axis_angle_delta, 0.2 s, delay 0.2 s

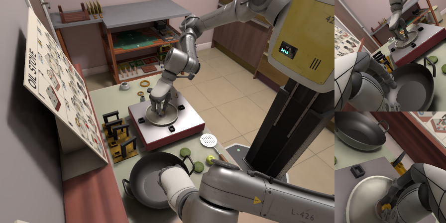R 534 -232 86, -1 0 -100, 92 39 -1, 6, tips 16 38 134, 26 61 135, 7 60 135, -11 47 60. L 666 140 158, 0 -20 -98, 1 98 -20, 26, tips 15 -30 134, 25 -71 135, 7 -72 135, -11 -43 71. Base. Camera 799 350 699, -32 -64 -69, -90 44 1

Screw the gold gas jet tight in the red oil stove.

right position: 0.0 0.1 0.1; rotation: -0.01 -0.01 -1.00 41.8; gripper: 0.0; thumb: 0.1 1.4 -0.5; index: -0.2 -0.8 -0.3; middle: -0.1 -0.6 -0.2; ring: 0.0 0.0 0.0
left position: 0.0 0.0 0.0; gripper: 2.6; thumb: 0.0 0.0 0.0; index: 0.0 0.0 0.0; middle: 0.0 0.0 0.0; ring: 0.0 0.0 0.0
base: 0.0 0.0 0.0
